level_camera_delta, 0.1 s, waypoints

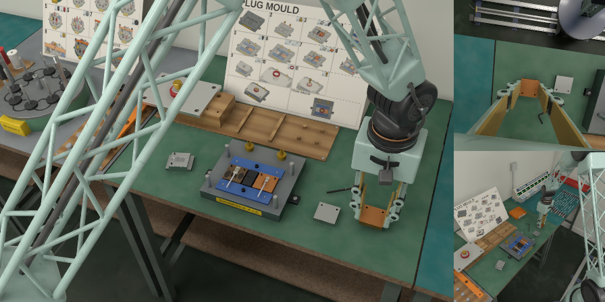R 252 852 609, 0 100 0, -90 0 43, 49. Base. Camera 1672, -7 72 70, 100 9 0

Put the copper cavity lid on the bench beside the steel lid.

R502510500499499500489 B500500500
